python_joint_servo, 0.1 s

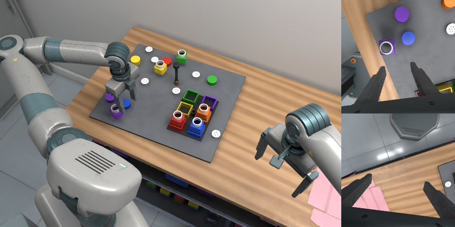R joints 112 32 -90 112 -68 94 -99, 509 -115 1098, 0 0 -100, 0 100 0, 128. L joints 71 92 -70 137 91 -90 -27, 354 455 927, 0 0 -100, 95 31 0, 61. Torso joints 664. Base. Camera 68 -253 1958, 31 46 -83, 81 -59 -2
right.servo_j([1.959, 0.566, -1.568, 1.958, -1.188, 1.640, -1.736])
right.gripper.move(0.128)
left.servo_j([1.238, 1.602, -1.215, 2.383, 1.595, -1.577, -0.469])
left.gripper.move(0.061)
torso.move(0.664)
base.move(0.000, 0.000, 0.000)

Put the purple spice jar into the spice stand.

right.servo_j([1.958, 0.566, -1.569, 1.956, -1.189, 1.640, -1.737])
left.servo_j([1.206, 1.742, -1.261, 2.391, 1.578, -1.491, -0.659])
